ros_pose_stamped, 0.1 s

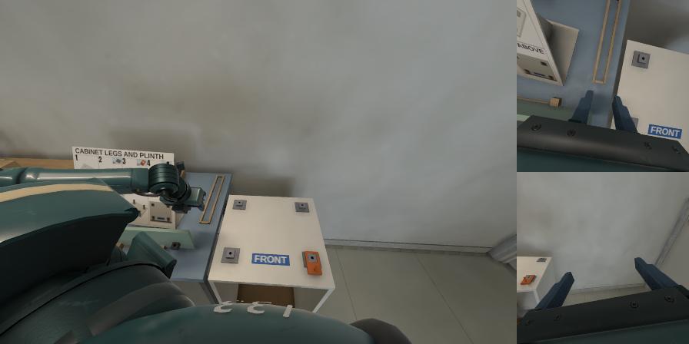R 245 -425 1067, 96 24 -12, 26 -89 38, 110. L 302 432 872, 33 18 -93, 48 -88 0, 36. Base. Head 33 39. Camera 101 47 1332, 65 42 -63, 54 -84 0
right_pose: {position: {x: 0.2451, y: -0.4254, z: 1.0666}, orientation: {x: 0.710, y: 0.231, z: 0.663, w: 0.049}}
right_gripper: {position: 0.1100}
left_pose: {position: {x: 0.3022, y: 0.4322, z: 0.8717}, orientation: {x: -0.951, y: -0.242, z: -0.184, w: 0.046}}
left_gripper: {position: 0.0355}
base: {forward: 0.0000, left: 0.0000, turn_left: 0.000}
head: {pan: 0.576, tilt: 0.682}

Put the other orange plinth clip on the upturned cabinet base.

right_pose: {position: {x: 0.2450, y: -0.4254, z: 1.0665}, orientation: {x: 0.710, y: 0.231, z: 0.663, w: 0.049}}
left_pose: {position: {x: 0.2683, y: 0.4756, z: 0.8717}, orientation: {x: -0.951, y: -0.243, z: -0.185, w: 0.047}}
base: {forward: 0.0001, left: 0.0000, turn_left: 0.000}
